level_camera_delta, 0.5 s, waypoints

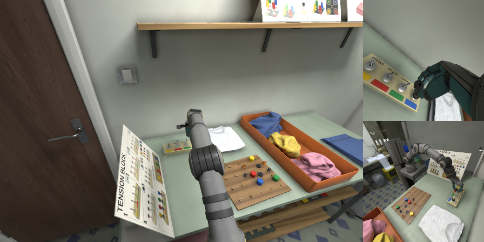R 41 560 700, 1 100 0, -9 0 100, 18, tips 13 23 104, 20 55 105, 5 54 105. Base. Camera 1482, 0 56 83, 100 0 0

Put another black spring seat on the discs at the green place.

R486520506500493501485t499509498i500495499m500496498
